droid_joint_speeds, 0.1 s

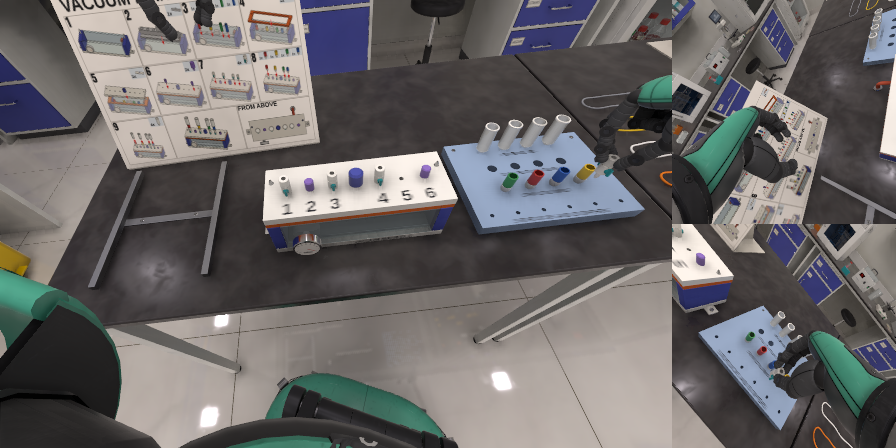R joints 106 70 -92 104 99 -57 -11, 544 -249 943, 0 0 -100, 74 68 -1, 5, tips 16 36 124, 24 57 125, 7 56 125, -10 40 57, -22 41 52. L joints 138 80 -103 104 99 -75 5, 507 351 1086, 0 0 -100, -94 34 0, 36, tips 15 -21 124, 24 -72 125, 7 -73 125, -10 -40 66, -22 -39 59. Torso joints 197. Base. Head 17 46. Camera 153 24 1231, 52 21 -83, 29 -96 -5

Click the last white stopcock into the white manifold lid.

[0.21, -0.26, -0.03, 0.38, -0.29, -0.06, 0.77, 1.00, 0.000, 0.000, 0.000, 0.000, 0.000, 0.000, 0.000, 0.000, 0.000, 0.000, 0.000, 0.000, 0.000, 0.000, 0.000, 0.00, 0.00, 0.00, -0.01, 0.00, 0.00, -0.01, 0.62, 0.000, 0.000, 0.000, 0.000, 0.000, 0.000, 0.000, 0.000, 0.000, 0.000, 0.000, 0.000, 0.000, 0.000, 0.000, -0.002, 0.000, 0.000, 0.00, 0.00, 0.00]
